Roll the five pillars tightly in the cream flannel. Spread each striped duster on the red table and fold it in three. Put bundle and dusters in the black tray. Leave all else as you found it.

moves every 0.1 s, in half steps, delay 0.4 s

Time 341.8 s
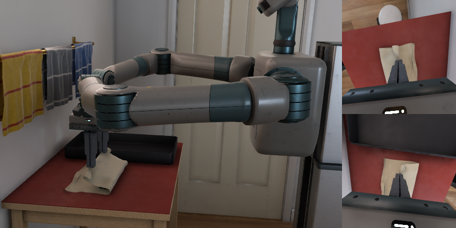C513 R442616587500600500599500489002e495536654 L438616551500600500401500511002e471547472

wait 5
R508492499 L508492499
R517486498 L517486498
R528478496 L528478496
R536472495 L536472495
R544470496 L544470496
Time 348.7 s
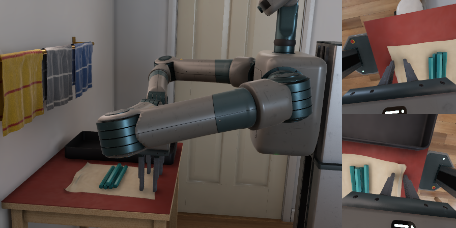C513 R491633582500600500599500489032e500546664 L487633545500600500401500511032e475560462

R507480498 L507480498
R506470499 L503470500
R503468500 L503468500
R502474501 L503474500
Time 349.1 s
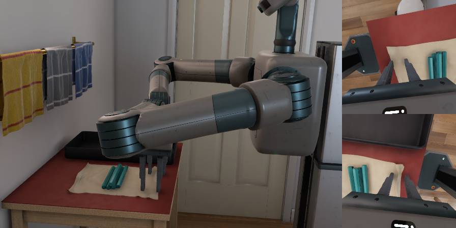C513 R493633582500600500599500489040e500546664 L489633545500600500401500511040e475560462

hold
hold
hold
hold
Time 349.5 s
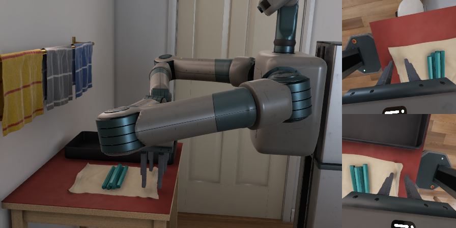C513 R493629581500600500599500489040e500544664 L489630545500600500401500511040e475558462

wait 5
R488492509 L494494505
R471486521500500500496 L484492511500500500496
R450476535 L470486520500498500500
R436470547500500500494 L460484525500498500495
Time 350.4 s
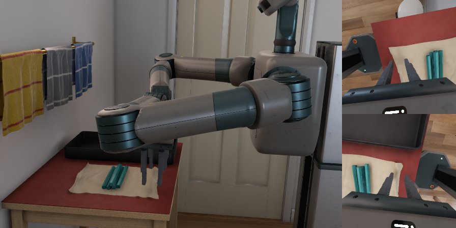C513 R493628581500600500599500489040e500542664 L489628545500600500401500511040e474557462

R427468552 L455480529500496500500
R422468551 L452480529
R417476542499500502500 L452482529
R410484531499498504500e502488501 L452486529500498503497
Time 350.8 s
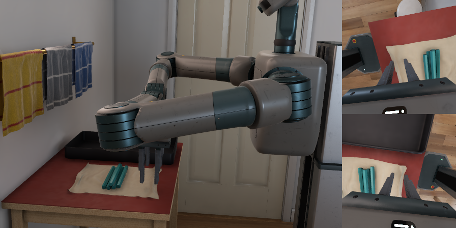C513 R488625585500600500599500489032e502541666 L486626547500600500401500511034e474556463

R403492521498498506500e493492489 L451490530500496503500
R401498514498496506497 L453496532
R399500510495496506500 L452498533500496500500
R399502510495496506500 L452500533500496500497
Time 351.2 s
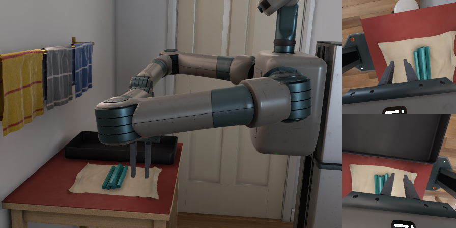C513 R475621593500600499599500489032e505538671 L478624552500600500400500510031e473554467

R399502510497496508500 L452500533
R398502507497496508500 L453500532502496501500
R398502507497498508500e477514464 L453500532
R401500507497498508497e475510460 L454500530
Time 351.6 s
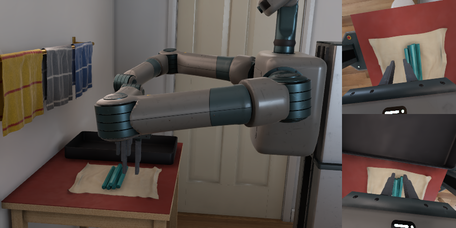C513 R458621596498600497600502491029e504538669 L470623558500600500400500508028e472553472

R417500506498498506500 L461500528500498503500
R437500507498498506500 L471500521
R463500502 L483500512
hold
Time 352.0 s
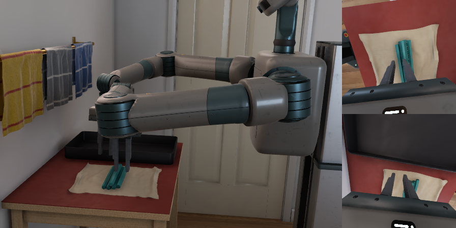C513 R441621598495600495600504493029e501540665 L462623563500600500400500506028e471553478

hold
hold
R501498498
hold
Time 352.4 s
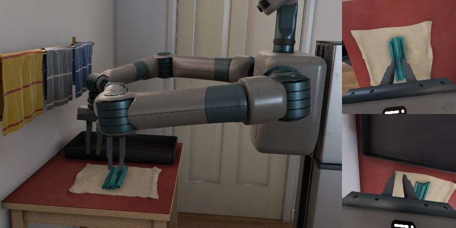C513 R431622599493600493600506493026e498541660 L457624567500600500400500505028e471553483

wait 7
L501504498500498500497
L501510498
L503518500
L503524500
L503524500
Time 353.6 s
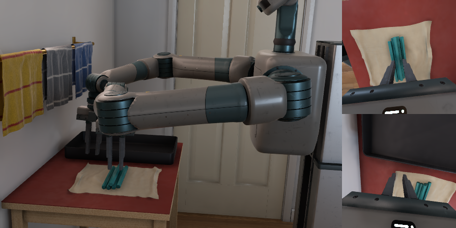C513 R430622599492600494600507493026e498541660 L457624567499600500400499505028e471553483

L501518498
L501510498
hold
hold
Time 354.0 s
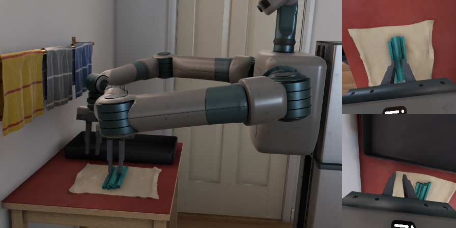C513 R430622599492600494600507493026e498541660 L457627567499600500400499504025e471555483

hold
L501498498500500500497
hold
L503498500500500500497
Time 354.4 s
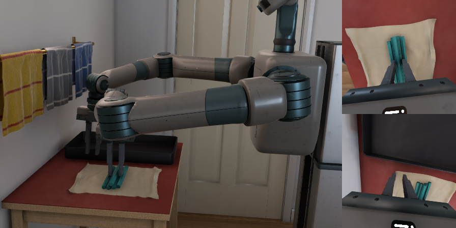C513 R430622599492600494600507493026e498541660 L457629567499600500400499504025e471556483

hold
L503498500500500500497
hold
L501498498500500500497
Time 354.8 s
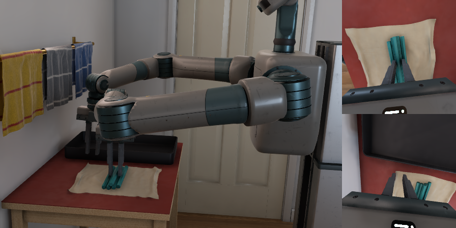C513 R430622599492600494600507493026e498541660 L456629567499600500400499504019e471556483

hold
L501498498500500500497
hold
hold
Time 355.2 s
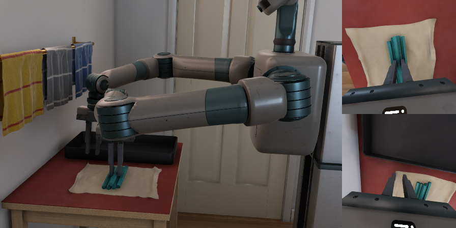C513 R430622599492600494600507493026e498541660 L457629567500600500400500504014e471556483

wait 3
L503494500
L504492498
L506488499
L507488498
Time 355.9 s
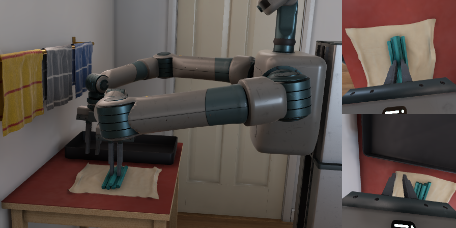C513 R430622599492600494600507493026e498541660 L457629567500600500400500504014e471556483

L511490499
L517494498
L517498498
L517500498e498498499
